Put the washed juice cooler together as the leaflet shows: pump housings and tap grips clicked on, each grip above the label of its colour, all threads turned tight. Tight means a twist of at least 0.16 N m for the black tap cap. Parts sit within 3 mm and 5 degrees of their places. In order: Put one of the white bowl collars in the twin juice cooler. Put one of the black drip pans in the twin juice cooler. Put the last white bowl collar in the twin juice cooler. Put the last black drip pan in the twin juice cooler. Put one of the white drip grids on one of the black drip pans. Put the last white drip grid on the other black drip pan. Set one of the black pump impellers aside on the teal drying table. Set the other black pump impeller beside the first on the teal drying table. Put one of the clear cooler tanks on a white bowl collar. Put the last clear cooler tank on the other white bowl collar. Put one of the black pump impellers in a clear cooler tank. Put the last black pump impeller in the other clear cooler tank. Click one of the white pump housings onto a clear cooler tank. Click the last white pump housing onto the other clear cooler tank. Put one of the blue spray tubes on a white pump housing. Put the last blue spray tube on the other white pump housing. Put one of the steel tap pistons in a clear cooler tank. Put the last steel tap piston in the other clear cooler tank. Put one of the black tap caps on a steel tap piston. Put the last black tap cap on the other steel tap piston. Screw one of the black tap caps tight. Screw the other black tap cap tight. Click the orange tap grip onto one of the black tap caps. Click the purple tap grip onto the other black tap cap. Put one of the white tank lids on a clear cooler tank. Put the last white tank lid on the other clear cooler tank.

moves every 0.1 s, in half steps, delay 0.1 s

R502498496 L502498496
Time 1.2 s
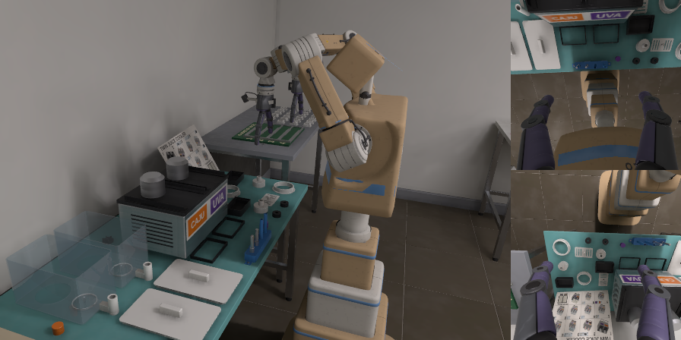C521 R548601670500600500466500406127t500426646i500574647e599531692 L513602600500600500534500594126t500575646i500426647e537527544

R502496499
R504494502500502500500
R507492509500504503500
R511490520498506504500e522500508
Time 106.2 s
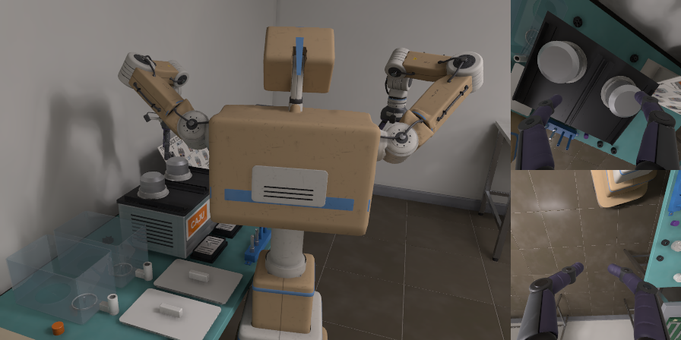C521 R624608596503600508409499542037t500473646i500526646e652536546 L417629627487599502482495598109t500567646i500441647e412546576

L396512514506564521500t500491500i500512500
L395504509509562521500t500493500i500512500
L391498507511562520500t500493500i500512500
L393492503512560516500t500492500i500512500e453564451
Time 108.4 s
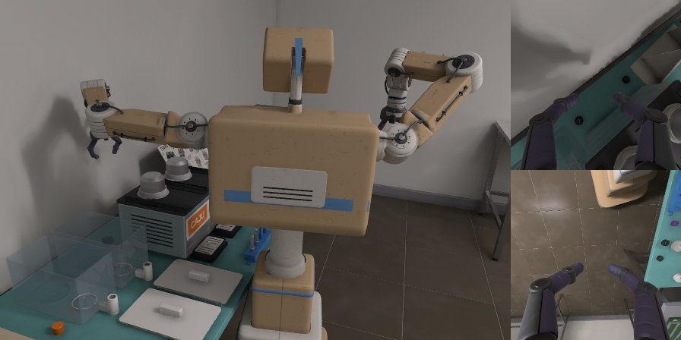C521 R624608596503600508409500542037t500473646i500526646e652537546 L361634630484589542583488555052t500534646i500466647e391579553

hold
hold
L505518491497504500500
L508540484494508502500
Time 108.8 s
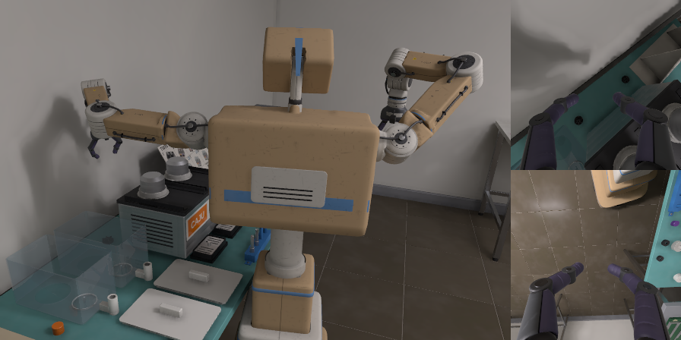C521 R624608596503600508409500542037t500473646i500526646e652537546 L361634630484589542583488555052t500534646i500466647e391579553

L507548479494508502500
L505548478493508501500
Re500500503 L508548478493508501500e499504493
L507550477493508501500
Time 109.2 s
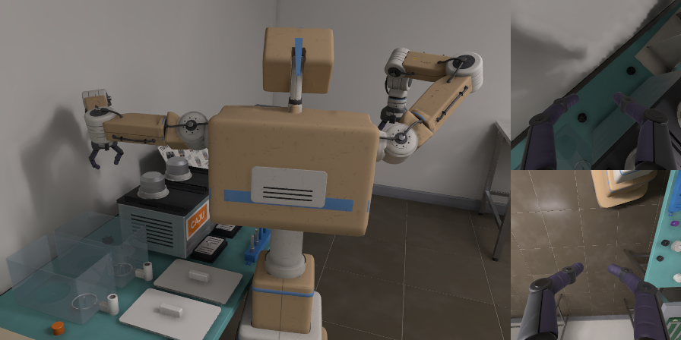C521 R624608596503600508409500542037t500473646i500526646e652537546 L362645626486591538586492550052t500534646i500466647e391582551

R503500498 L507546477493508501500
L506546475492508499500
L507546474489506499500
L504544473489506499500
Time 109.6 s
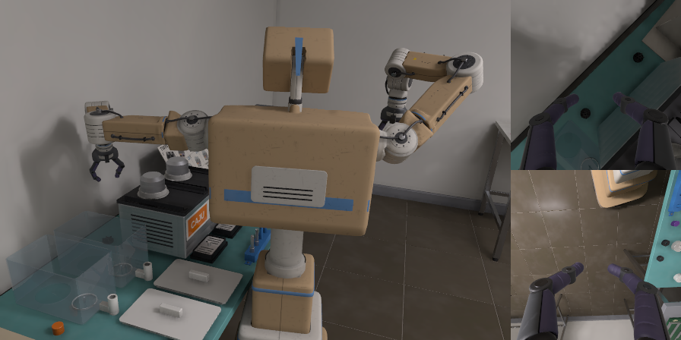C521 R625608596503600508409500542037t500473646i500526646e652537546 L363656622488594533589495546052t500534646i500466647e391583549

L505544471489506496500
L504544469489504496500
L504542469486504496500
L505540468485504494500
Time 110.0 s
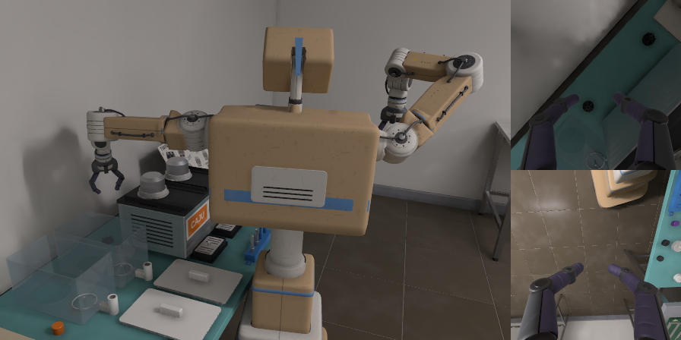C521 R625608596503600508409500542037t500473646i500526646e652537546 L364667616491597525590497543052t500534646i500466647e391583551

L504540466485502494500
L503540465485502494500
Re498500504 L504538466484504492500e510510535
L504540466484504492500
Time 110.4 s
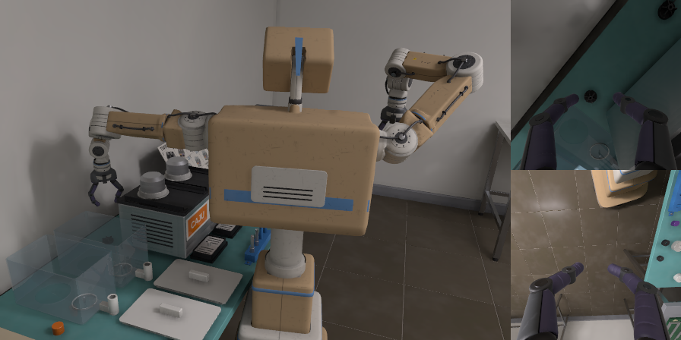C521 R625608596503600508409500542037t500473646i500526646e652537546 L364676609497599513591498541052t500534646i500466647e392582556

L504546463484504492500
L502542470485506494500
L502544470485508494500
L502546473485510494500
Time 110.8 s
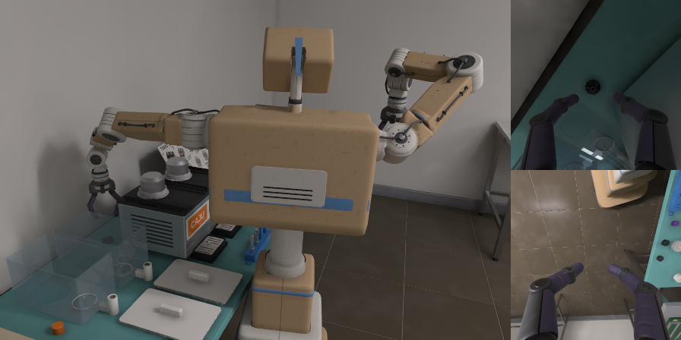C521 R625608596503600508409499542037t500473646i500526646e652537546 L365687602503600501593497538052t500534646i500466647e395586564

L501546479488512497500
L503542485492514499500
L503524490496510501500
L502504496
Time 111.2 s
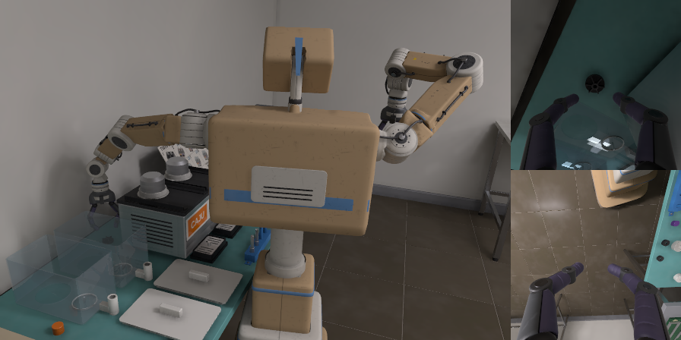C521 R625608596503600508409500542037t500473646i500526646e652537546 L365697598505600492596497529052t500534646i500466647e401595573

hold
hold
L503510498498514501500
L503526498496528501500
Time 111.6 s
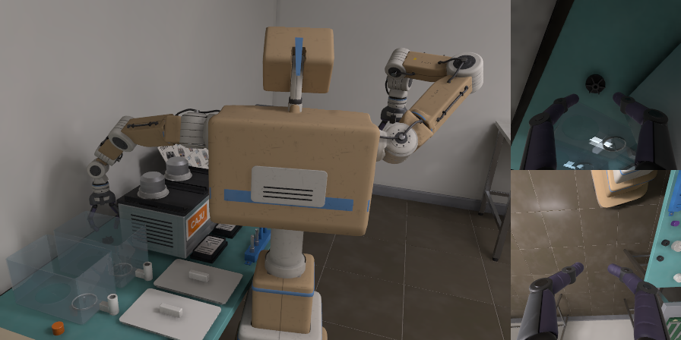C521 R625608596503600508409500542037t500473646i500526646e652537546 L365697598504600492596498528052t500534646i500466647e401596573

L503534498497528502500
L503538498498522501500
L500538497
L502534499501504502500
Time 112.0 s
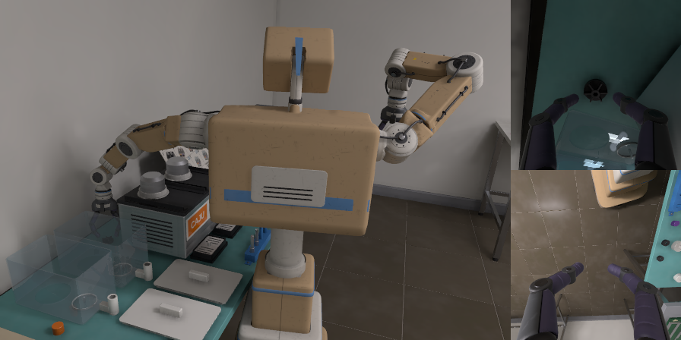C521 R625608596503600508409500542037t500473646i500526646e652537546 L365706598502599489599499510052t500534646i500466647e406603576

L502518499
hold
L503498498
hold
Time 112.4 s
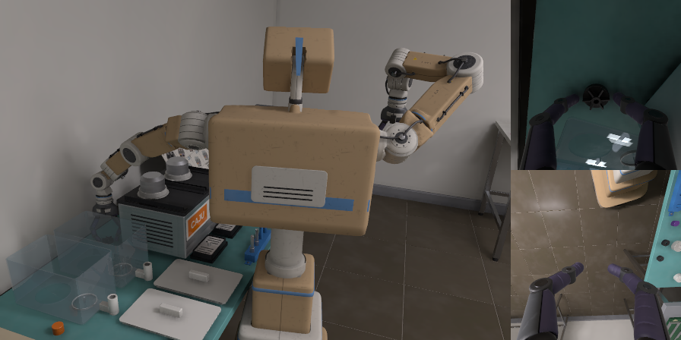C521 R625608596503600508409499542037t500473646i500526646e652537546 L365709598501599489600500509051t500534646i500467646e409610576

Li500499500
Lt500495500i500505500
hold
hold
Lt500496500i500505500
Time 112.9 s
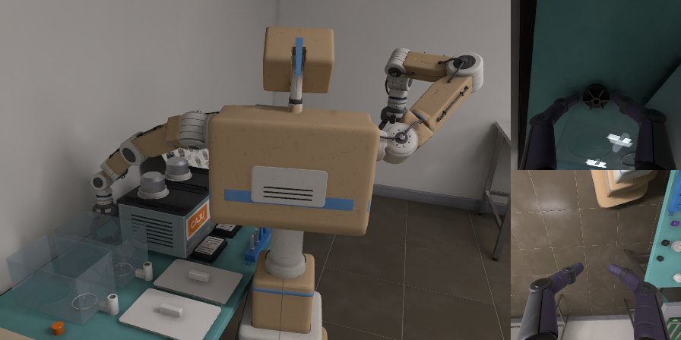C521 R625608596503600508409500542037t500473646i500526646e652537546 L365710598501599489600500509046t500531646i500468646e408609576

Lt500496500i500505500
Lt500496500
Lt500496500i500505500
Lt500499500i500503500
Lt500496499i500508499
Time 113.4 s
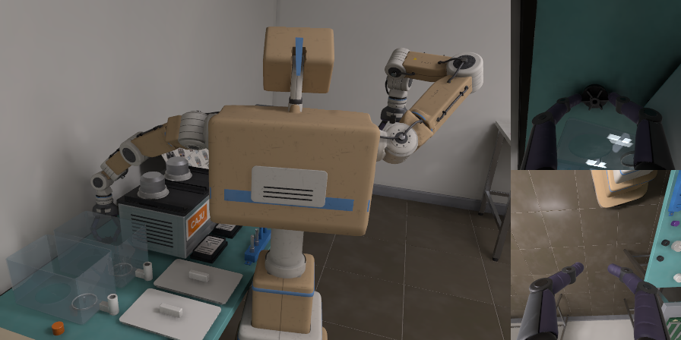C521 R625608596503600508409500542037t500473646i500526646e652537546 L365709598501599489600500509038t500526646i500471647e408609576

Lt500495499i500509498
Li500510498
Lt500494499i500509498
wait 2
Rt500492500i500508500 L500472497502488499500
L500444497503476498500
L500428497505470496500t500495499i500508499
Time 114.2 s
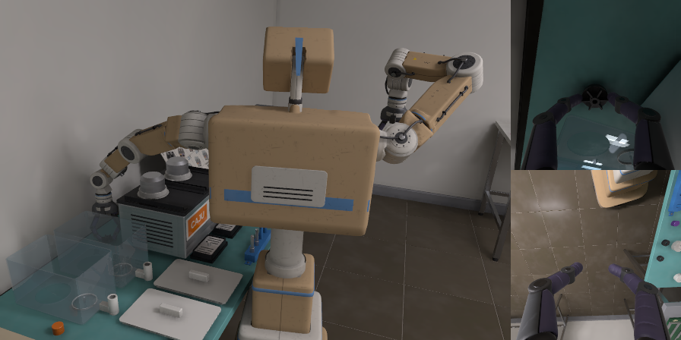C521 R624608596503600508409500542044t500469646i500529646e652537546 L365706598502600490599499515037t500526646i500472646e407607576

L503426500506470498500t500495498i500509498
L502428506508474501500
L503432513511480501500
L502436522514486504500
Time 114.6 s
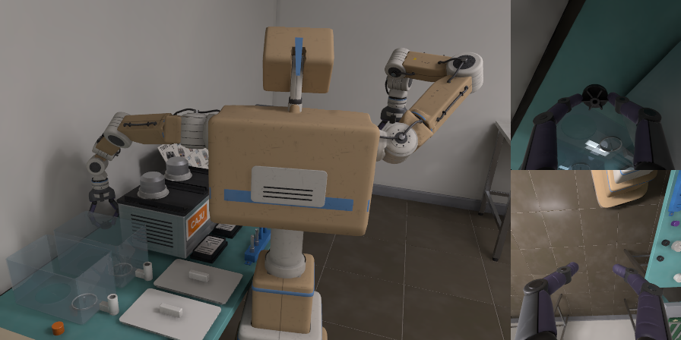C521 R625608596503600508409500542052t500465646i500534646e652537546 L365692600504600497594498534037t500526646i500472646e399592570

L502436529518490506500
L502438532519492508500t500495499i500507499
L502440534519494508500t500496499i500506499
L500442536519496508500i500505499
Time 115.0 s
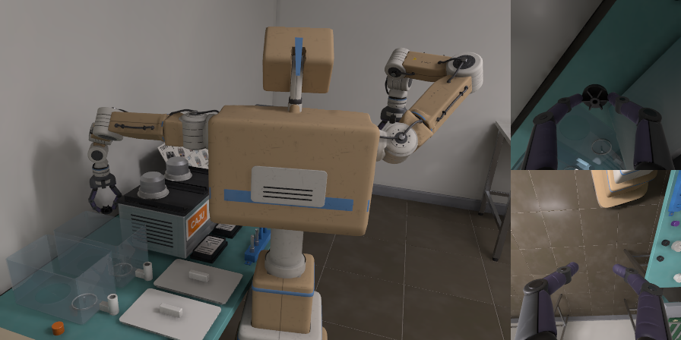C521 R625608596503600508409500542052t500465646i500534646e652537546 L365679607498599510591497541037t500526646i500472647e393584560

L500440536520496509500t500497499
L501442533519496508500
L499442534518496506500
L498442532517496505500
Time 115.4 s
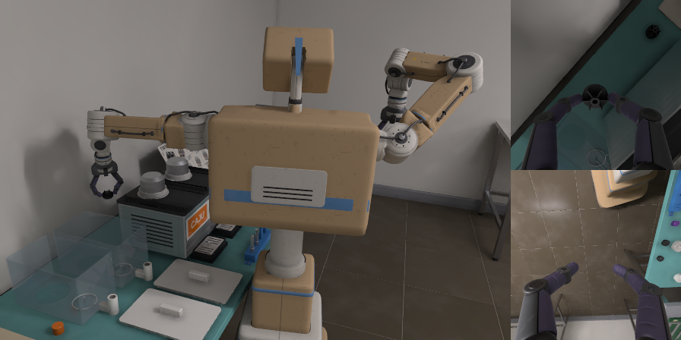C521 R625608596503600508409500542052t500465646i500534646e652537546 L364667615492597524590497543038t500526646i500472647e391583551

L498438530515494503500
L498436527514492502500
L497438525512492503500
L497436525511492501500
